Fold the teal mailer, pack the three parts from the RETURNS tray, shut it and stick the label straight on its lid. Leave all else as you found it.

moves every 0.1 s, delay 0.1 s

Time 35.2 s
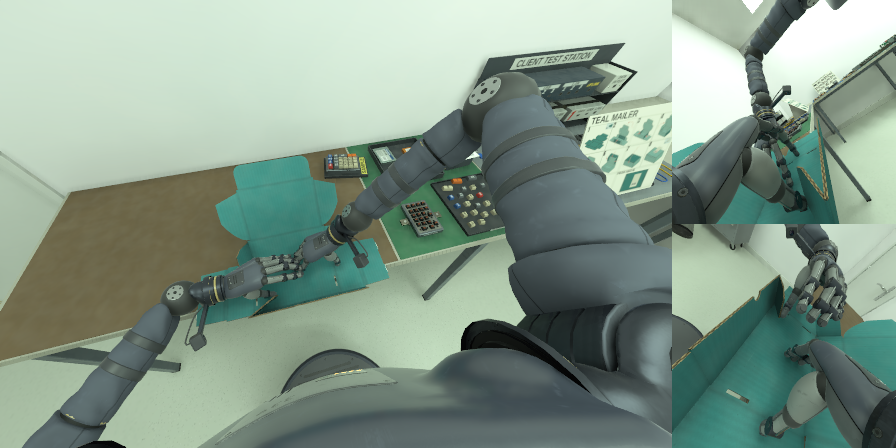C553 R487651322497600500403497476096t516489622i521606624m504607625r487607622l472604603e560542335 L468637304566571524433570476096t514510623i521394624m504394625r487393622l472396602e393613216 E485554

hold
L498502502
hold
Rm499502502
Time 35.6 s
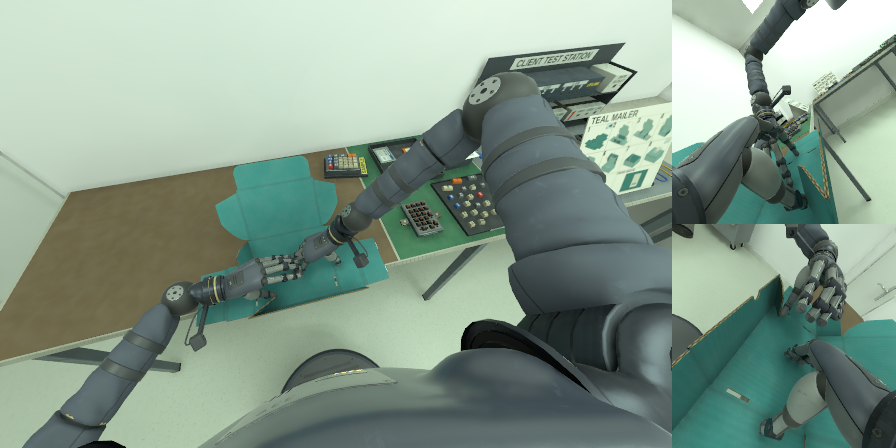C553 R487651322497600500403498475096t516489622i521606624m504607625r487607622l472604603e560542335 L468637304566571524433570476096t515508623i521394624m504394625r487393622l472396602e393613216 E485554

hold
hold
Rm498502502 Lt501500500
hold
hold
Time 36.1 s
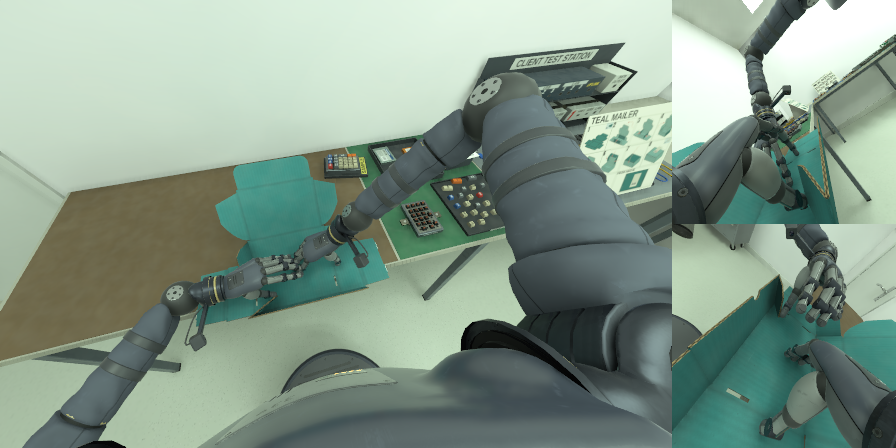C553 R487651322497600500403497475096t516489622i521606624m504607625r487607622l472604603e560542335 L468637304566571524433570476096t515508623i521394624m504394625r487393622l472396602e393613216 E485554

hold
Rm498502501
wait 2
R500513499502501497500
R500513498505501498500m498501501
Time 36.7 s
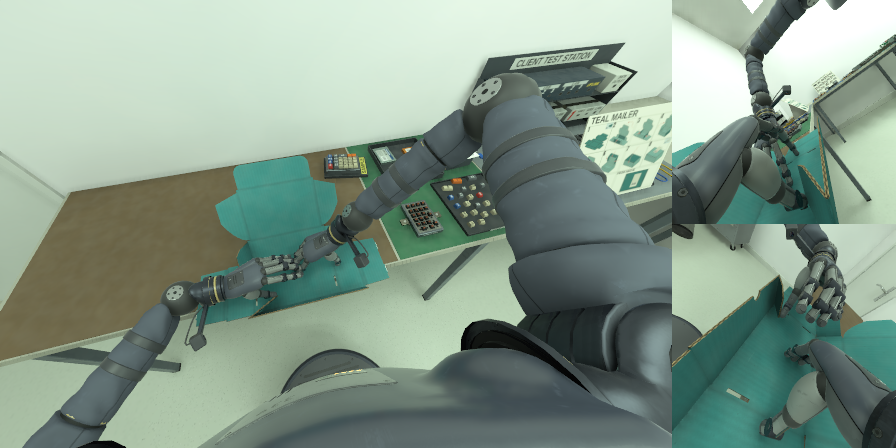C553 R487651322497600501403497475096t516489622i521606624m504607625r487607622l472604603e561542335 L468637304566571524433570476096t515508623i521394624m504394625r487393622l472396602e393613216 E485554

R500513498507501498500 Lt501500500
R500513498507501498500
R500513498505501498500
R500513499502501498500t503503501
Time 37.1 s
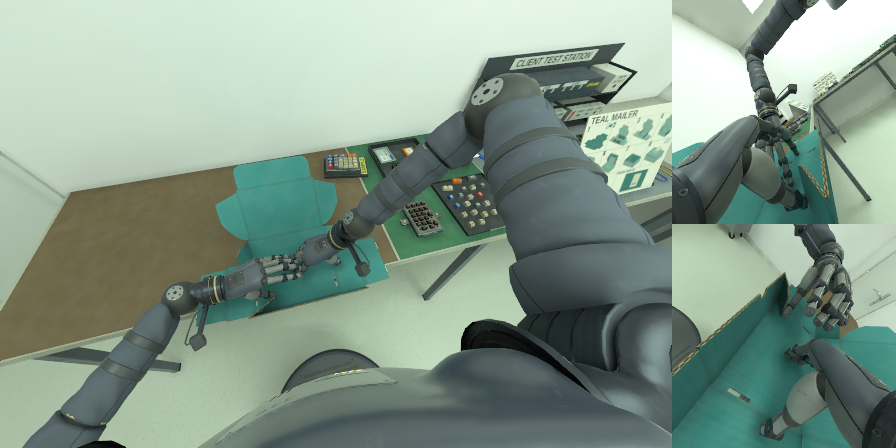C553 R487651322495599511403498475096t515489622i521606624m504606625r487607622l472604603e561542335 L468637304566571524433570476096t516508623i521394624m504394625r487393622l472396602e393613216 E485554

Rm499502501
hold
R501512501
Rm500503501
hold
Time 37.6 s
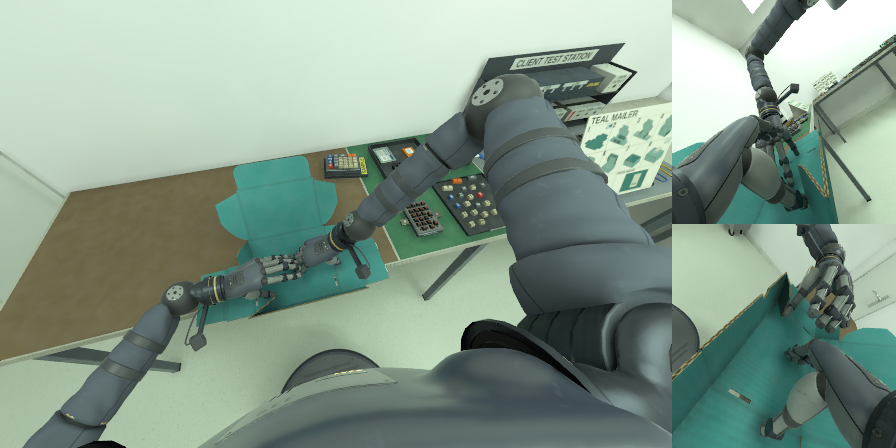C553 R487651321495599512403498475096t515489622i521606624m503606625r487607622l472604603e562542335 L468637304566571524433571476096t516508623i521394624m504394625r487393622l472396602e393613216 E485554

Re499510501
Rm500503501e504513501
Rm501503501 Le500500500
Re502514500
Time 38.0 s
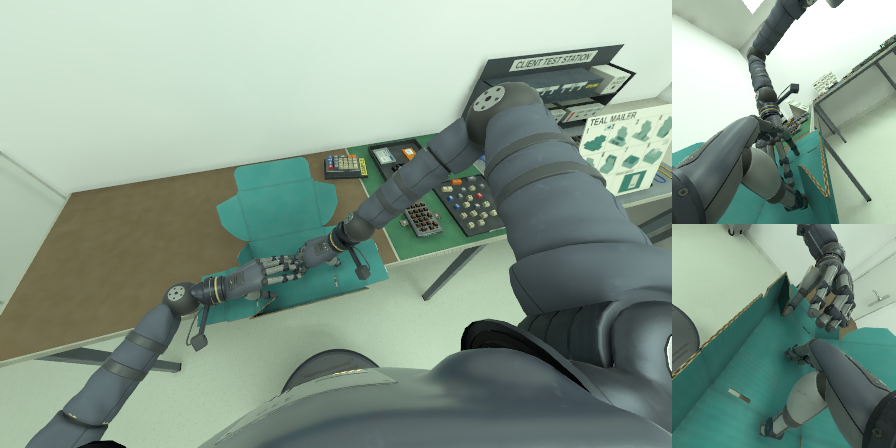C553 R487653321495599512403498475096t515489622i521606624m504606625r487607622l472604603e563545334 L468639304566571524433571476096t516509623i521394624m504394625r487393622l472396602e394614216 E485554

Re504514500
Re505516499
Re505516500
Re506517499
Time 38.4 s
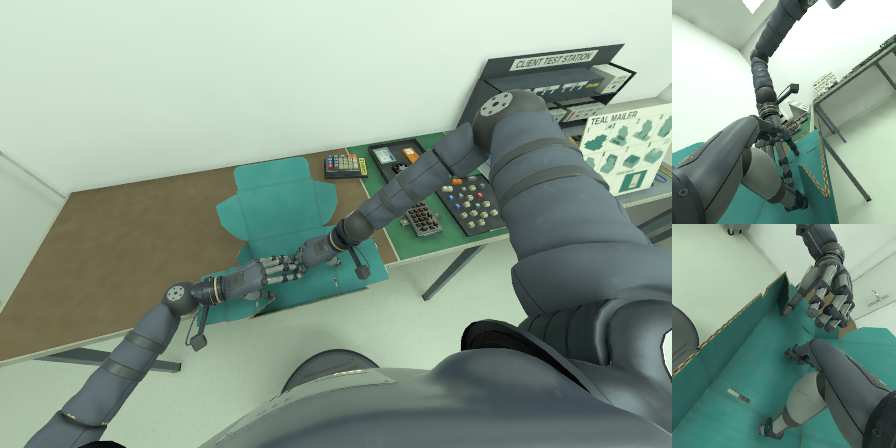C553 R487651322495599512403498475096t516489622i521606624m504606625r487607622l472604603e567546334 L468638304566571524433570476096t516509623i521394624m504394625r487393622l472396602e394613216 E485554

Re509521498
Re512523497
Re513528495
Re516532493
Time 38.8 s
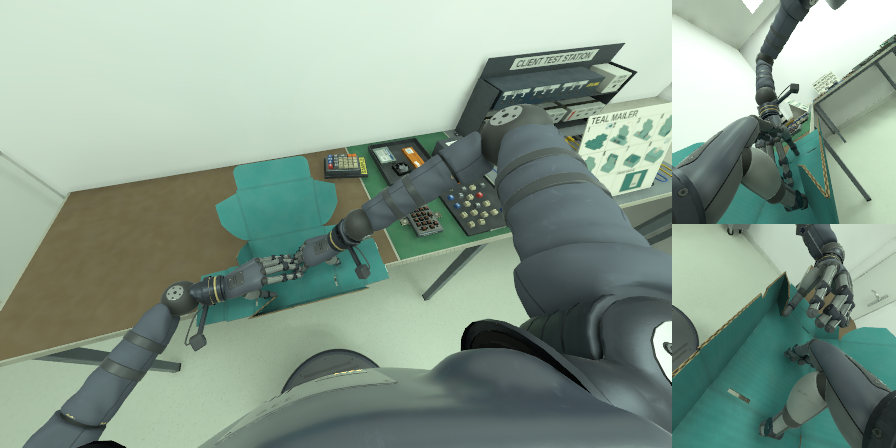C553 R487651322495599512403498475096t516489622i521606624m504606625r487607622l472604603e572552333 L468638304566571524433570476096t516509623i521394624m504394625r487393622l472396602e393613216 E485554

Re517535491
R501513499m499504500e518537489
Re517540486
Re516543483
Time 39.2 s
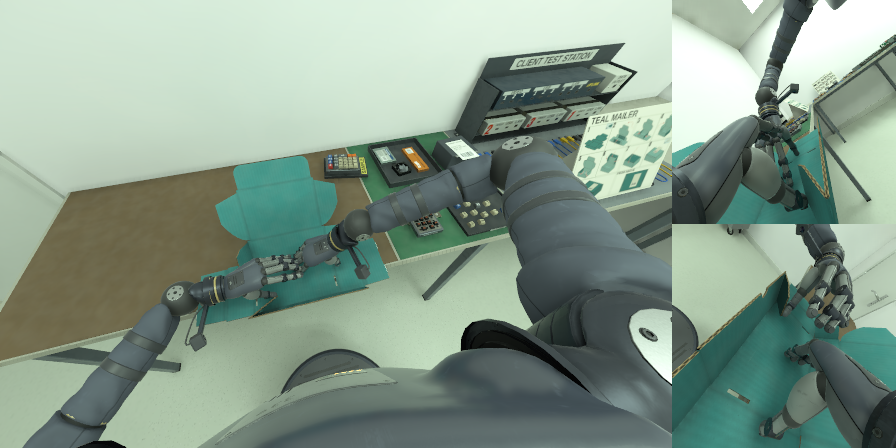C553 R487651322495599513403498475096t516488622i521606624m504606625r487607622l472604603e580563330 L468638304566571524433570476096t516509623i521394624m504394625r487393622l472396602e393613216 E485554

Re514544480
Rm499505501e511544478
Re508538480
L499501501
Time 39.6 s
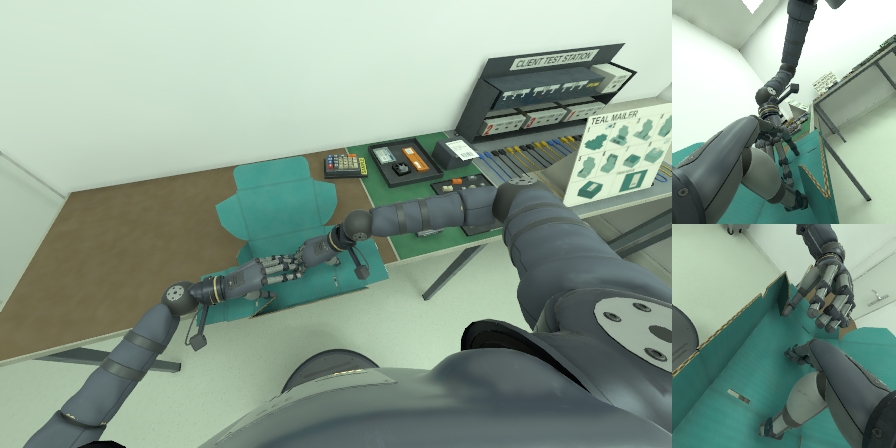C553 R487651322495599512403498475096t516488622i521606624m504606625r487607622l472604603e587579322 L468638304566571524433570476096t516509623i521394624m504394625r487393622l472396602e393613216 E485554

hold
R501513500m499505500
hold
hold
hold
Rm498505500
hold
Rm498506500
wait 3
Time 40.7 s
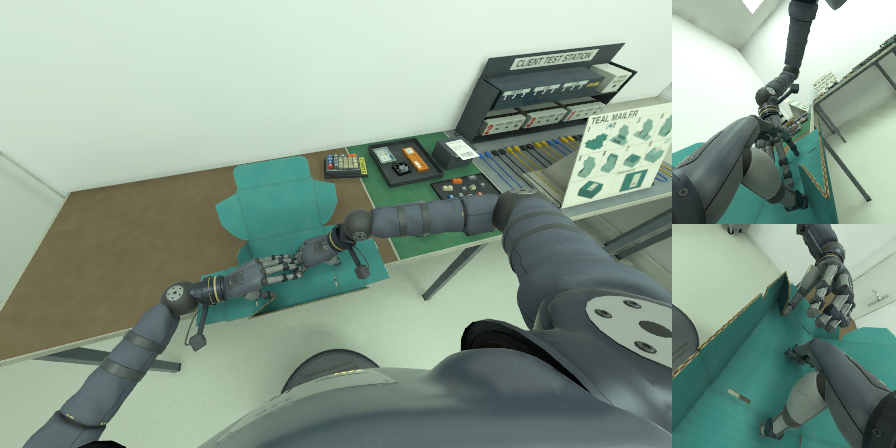C553 R487651322495599513403498475096t516488622i521606624m503608625r487607622l472604603e588583320 L468637304566571524433570476096t516509623i521394624m504394625r487393622l472396602e393613216 E485554

hold
Lt500499500
Rm500501501
Rm501499501 L497501502
Rm501498501 L479501505
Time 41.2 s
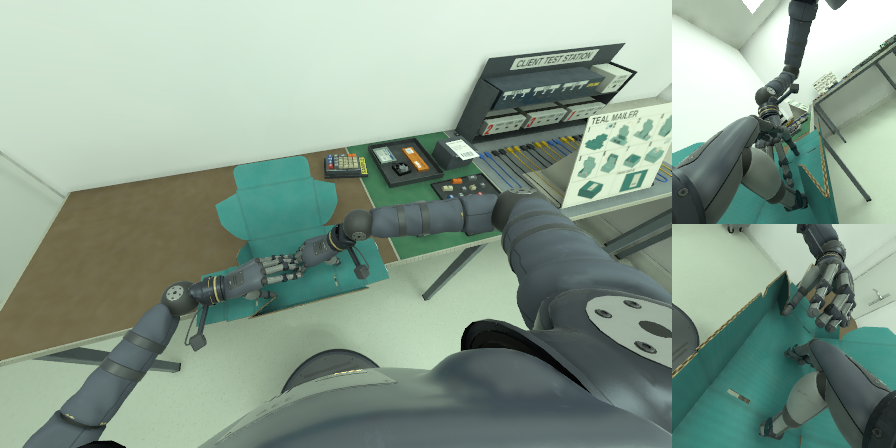C553 R487651322496599513403499476096t516488622i521606624m502611625r487607622l472604603e588583320 L468637304566571524433571476096t516508623i521394624m504394625r487393622l472396602e393613216 E485554

Rm501497501 L458501507
Rm502496501 L447500501t500503500
Rm502495502 L446500490500499499500t500504500e484482483
Rm502495502 L454501475501492498500
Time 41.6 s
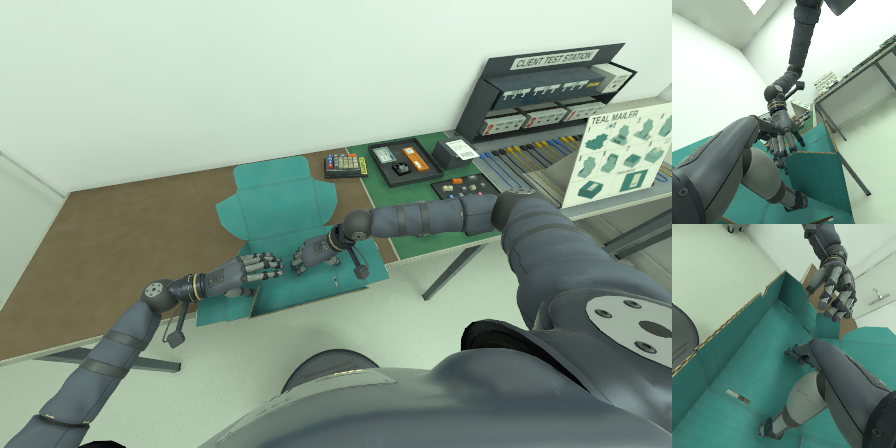C553 R487651322496599513403499476096t516488622i521606624m503611624r487607622l472604603e588583320 L454637304566571524433571476096t515508623i521394624m504394625r487393622l472396602e390610214 E485554

R503512499m501494502 L463503463502484496500t500502500
Rm501493502 L473506456503479495500
L478508456503477494500
Rm501492502 L479514459504476494500e545497435
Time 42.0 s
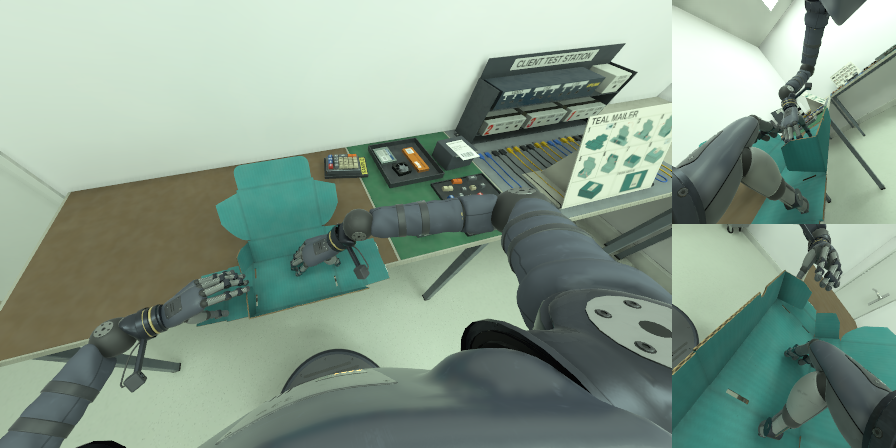C553 R487651322496599513403499476096t517488622i521606624m504610624r487607622l472604603e589583320 L437638291564566539443575466096t515512623i521394624m504394625r487393622l472396602e390602192 E485554

Rm502491502 L474523462505476494500e562509447
Rt501504501m502490502 L471530462506476494500e573517461
L471532462507476494500e575520476
Rm502489503 L477535469508475495500e573524492
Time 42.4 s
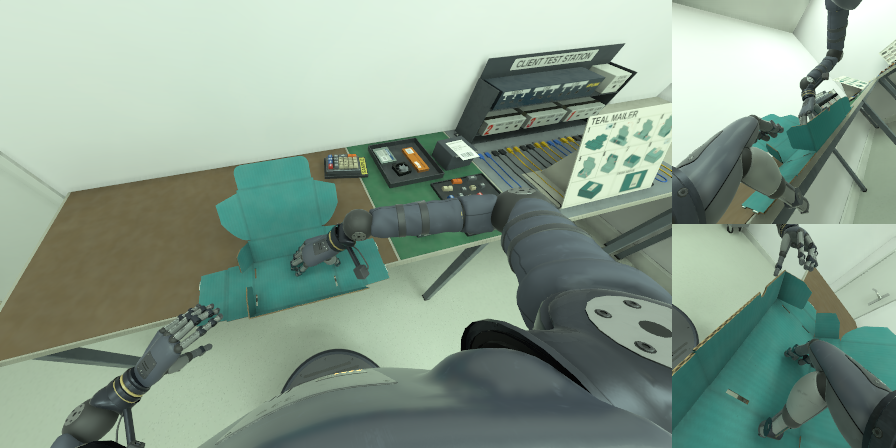C553 R487651322496599513403499476096t517487622i521606624m504610624r487607622l472604603e588583320 L426646274551557564463582456096t515512623i521394624m504394625r487393622l472396602e413604170 E485554

Rm502488503 L486540482511473495500e567527509
L497544496513471495500e561530525
Rm502487502 L506545508514471495500e555532538
L510539518513474496500e544529544
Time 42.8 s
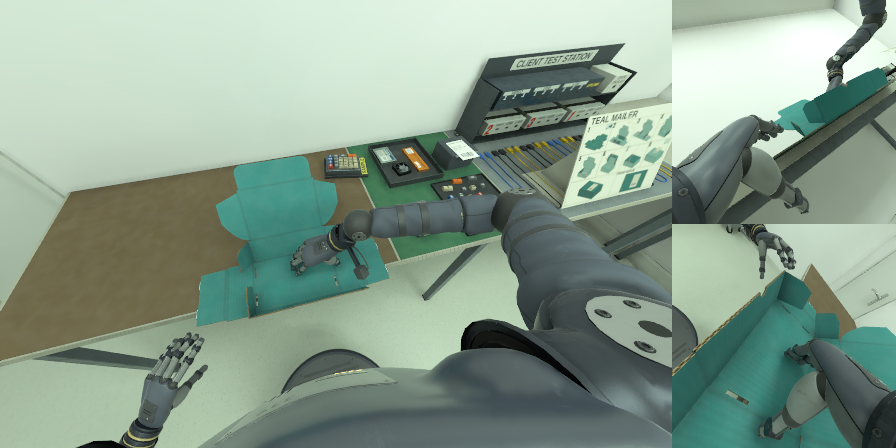C553 R487651322495599513403498476096t516487622i521606624m504610625r487607622l472604603e588583320 L418661266525542587487591460096t515512623i521394624m504394625r487393622l472396602e441614172 E485554

Rm502486502 L508528526510480498500
L503516529506487499500
Rm502485503 L498505529503494499500
Rt500505501 L495491523500500500500
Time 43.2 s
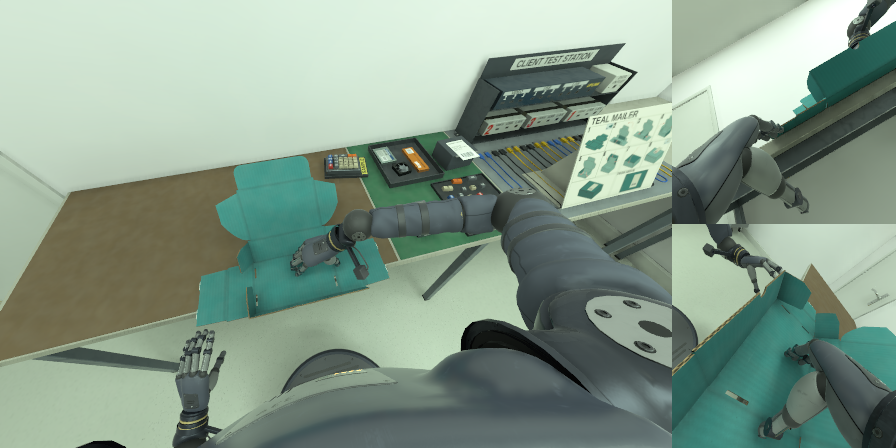C553 R487651322495599513403498476096t517487622i521606624m504609625r487607622l472604603e588583320 L419672275498527596500596473096t515512623i521394624m504394625r487393622l472396602e454624189 E485554

Rm502484503 L494475512498507500500e492495486
L495465504496515501500e479489473
Rm502483502 L497463502494524501500e461486471
L501466504491529502500e450486476
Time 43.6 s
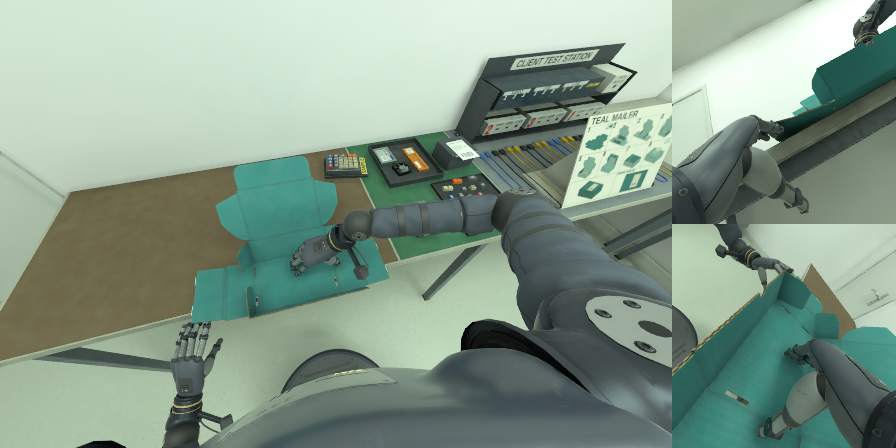C553 R487651322495599513403498476096t516487622i521606624m504609625r487607622l472604603e588583320 L417664280507528596497596472096t515512623i521394624m504394625r487393622l472396602e450623186 E485554

Rt500505501m502483502 L503470507488530504500e451487485
L505472509486529506500e449487493
L506474511486528509500i501498499e442483499
Rm501487503 L507478512486527511500
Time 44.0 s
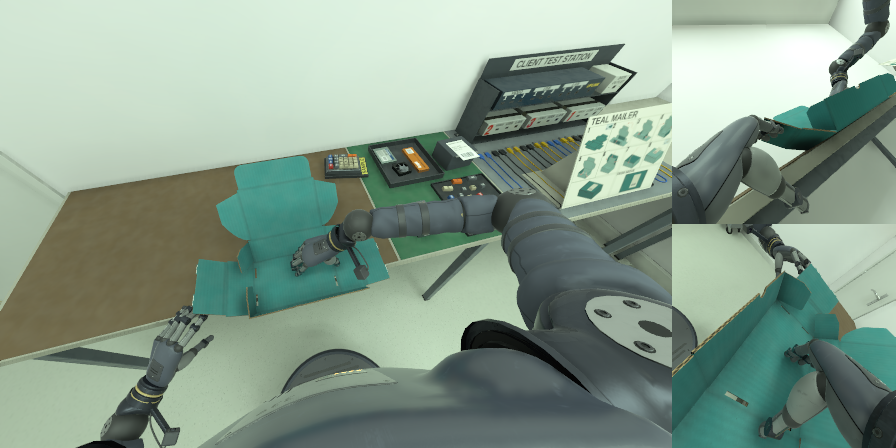C553 R487651322495599513403498476096t516487622i521606624m504605625r487607622l472604603e589583320 L419652282539542582481591463096t515512623i520396625m504394625r487393622l472396602e430617179 E485554

Rm501488503 L508480514486526513500i501497499
Rm500489503 L512482517486526514500
Rm500490503 L517485520487526515500
Rm500491502 L521491521491524512500
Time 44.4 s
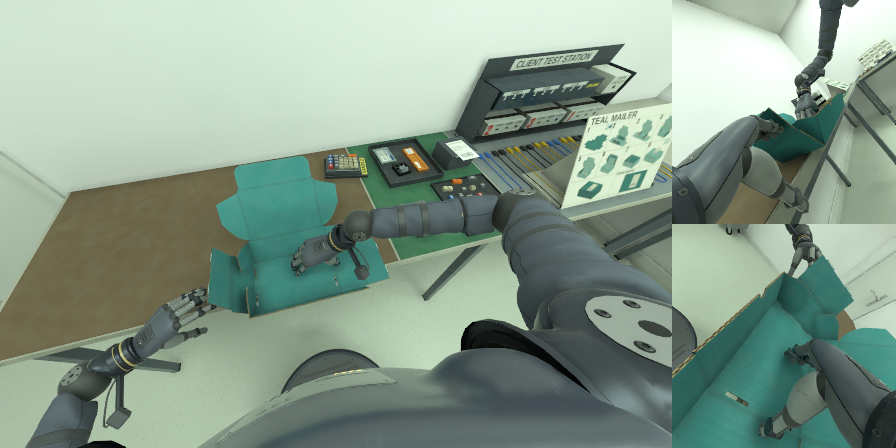C553 R487651322494599513403497476096t516488622i521606624m505603626r487607622l472604603e589583320 L424643286557567547447574459096t515512623i521393624m504394625r487393622l472396602e403609185 E485554

Rm500492502 L527499520496520506500i501500500
Rm500493502 L514500513499514502500
L485495502499507501500e487493512
Rm500494502 L461493493499502502500i501500500e483483499
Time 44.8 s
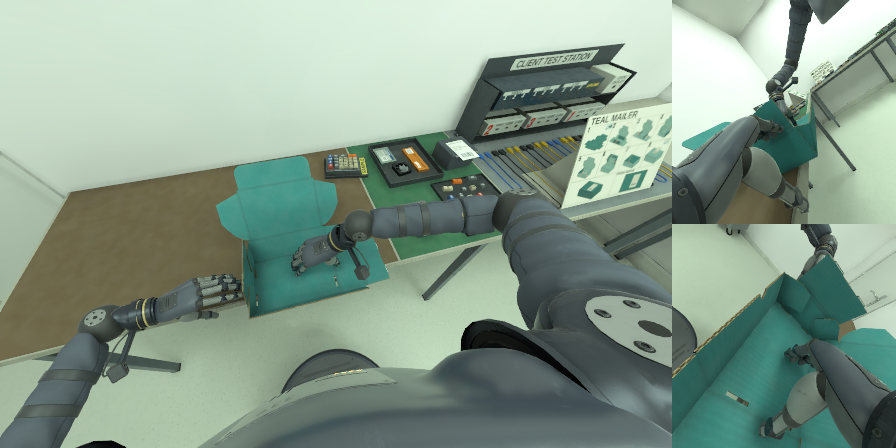C553 R487651321494599512403497476096t515488622i521606624m505603626r487607622l472604603e589583319 L433641292559577523428564472096t515512623i521394624m504394625r487393622l472396602e392608201 E485554

Rm500494502 L454497490499500503500e484482495
R504511500m500495502 L456507490498500505500
R504509500 L459518492497501507500i499500500
R509497502499501497500m500496501 L469519495497501507500
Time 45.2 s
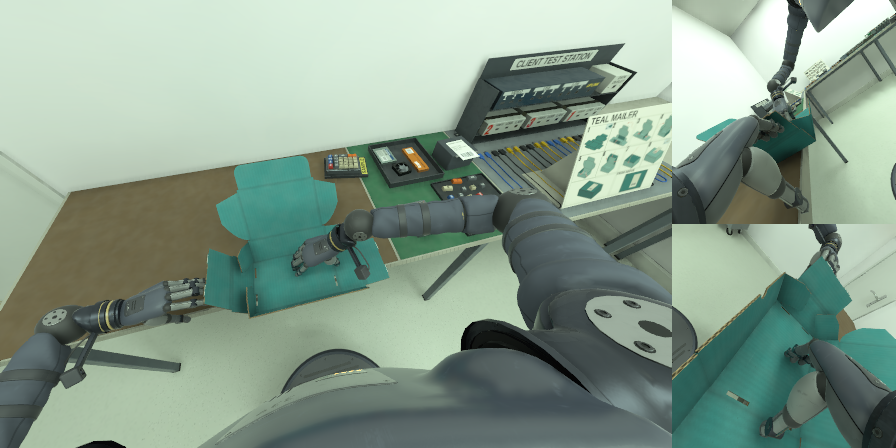C553 R487651322494599513403497476096t515489622i521606624m504604626r487607622l472604603e589583320 L415640288556580521425560472096t515512623i522394624m504394625r487393622l472396602e385601201 E485554

R519480503498503497500 L485511498
R534471506497506498500t500500501m500498500
R550479508495509498500t499497501m500505499
R560490510493512499500m500506498
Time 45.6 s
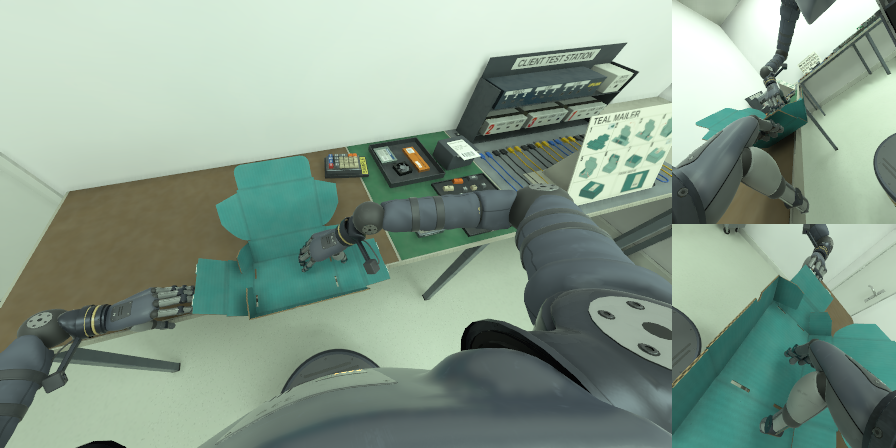C553 R495644322497599510402499480096t516491623i521606624m504600627r487607622l472604603e597578317 L407645285551584518421555471096t515512623i521394624m504394625r487393622l472396602e385600201 E485554

R562495512492513500500t499498500
R555496518488514502500
R542497527481517506500m500501500
R527499532475519511500
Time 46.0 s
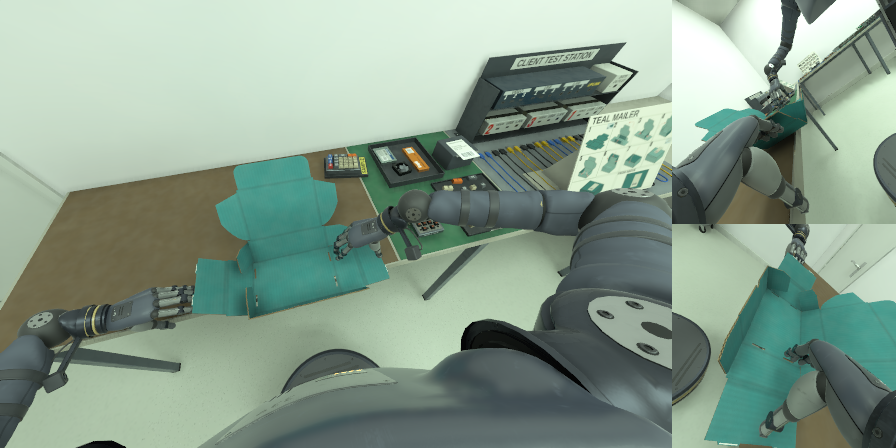C553 R517641326498600501400498496096t515488623i521606624m504606625r487607622l472604603e615569304 L407645286551584518421554471096t515512623i521394624m504394625r487393622l472396602e384600201 E485554

R515500534473519514500
R507501534473519515500
R503502534473518515500
R495506534476516513500
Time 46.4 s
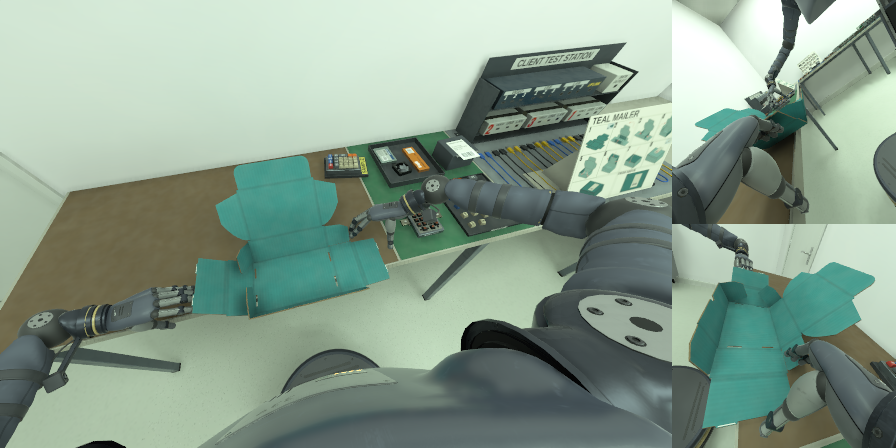C553 R527640340475590465406485530096t515488623i521606624m504607625r487607622l472604603e616572302 L407645285551584518421554471096t515512623i521394624m504394625r487393622l472396602e384600201 E485554

R481514534481513511500
R465519524488509507500
R451520505
R456519492499501500500
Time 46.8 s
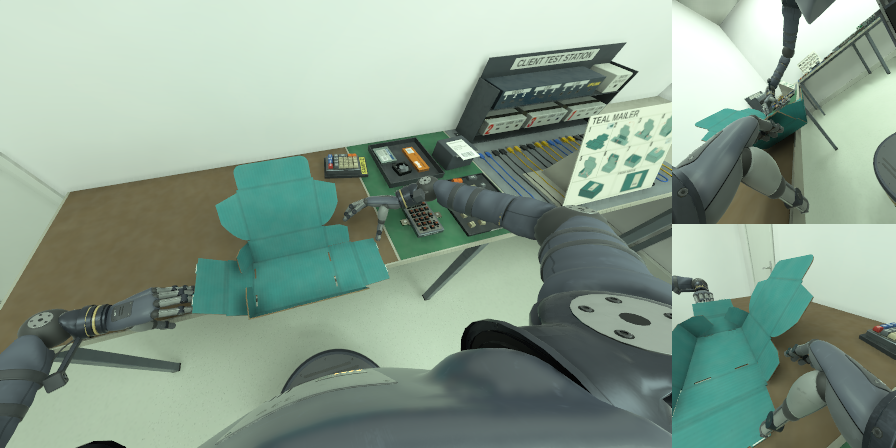C553 R519644353453572449416482551096t515488623i521606624m504607625r487607622l472604603e604584308 L407645285551584518421554471096t515512623i521394624m504394625r487393622l472396602e384600201 E485554

R476519489
R493514492503498502500
R499508491507494506500
R500504490510491510500t492504501 L505496501501499498500
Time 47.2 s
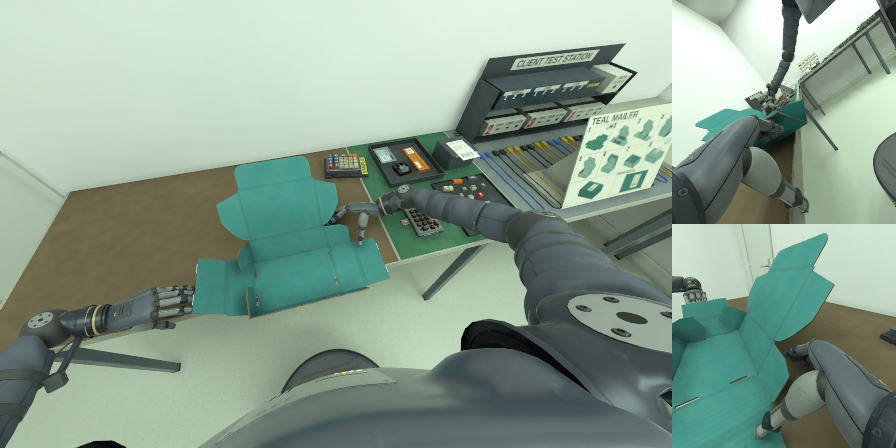C553 R507650351453571448416482551096t522485622i521606624m504607625r487607622l472604603e597590311 L407645286551584519421554471096t515512623i521394624m504394625r487393622l472396602e384600201 E485554

R500501490511489512500 L514488501502497494500
R500501489512488511500t488504501 L521483501503496492500
R500502488512486509500t486504501 L524481501504495491500
R499505490510489507500t484504501 L524483503502497490500
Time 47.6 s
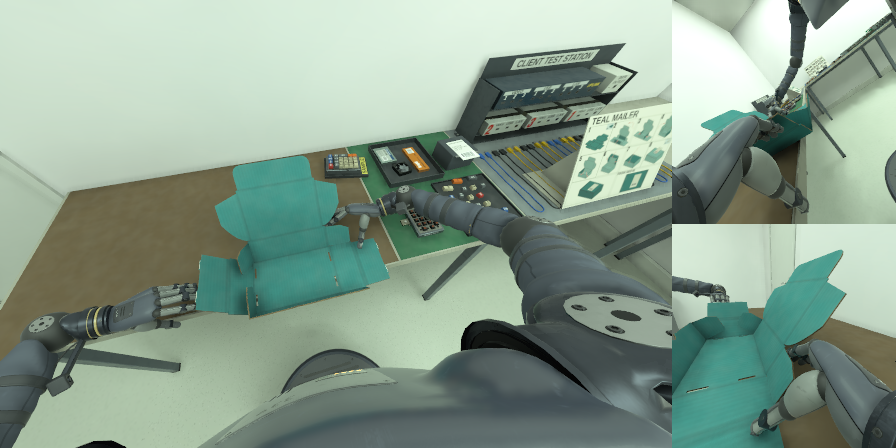C553 R506647348451571450413465535096t526486623i521606624m504607625r487607622l472604603e595593310 L413641286556580523426560470096t515512623i521394624m504394625r487393622l472396602e386601198 E485554

R499507493506494505500t482503500 L524488505499501488500
Rt480503500 L524492508496504486500e505510513
Rt478502499 L524494509495506486500
R500509497502498502500t476502499i501500500 L524495509494508486500
